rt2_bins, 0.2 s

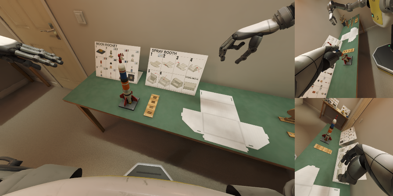R 580 -326 374, 0 0 -100, 46 89 0, 40, tips 14 23 134, 26 78 135, 7 79 135, -11 44 72. L 396 470 373, 1 -3 -100, -34 94 -3, 39, tips 30 -105 101, 29 -155 105, 4 -165 110, -19 -156 105. Base. Camera 130 8 591, 65 6 -76, 9 -100 0

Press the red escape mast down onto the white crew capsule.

0 128 128 128 128 128 128 156 128 128 128 128 128 128 128 128 128 128 128 128 124 135 128 130 128 128 158 128 128 128 128 128 128 128 128 128 128 128 128 128 128 128
